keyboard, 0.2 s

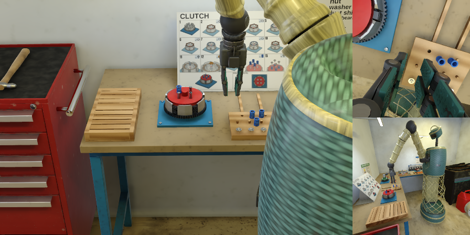R 160 755 1390, -1 100 -1, 100 1 -2, 25. Base. Camera 895, -1 53 85, 100 3 0

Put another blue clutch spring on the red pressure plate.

> d40 f10 s20
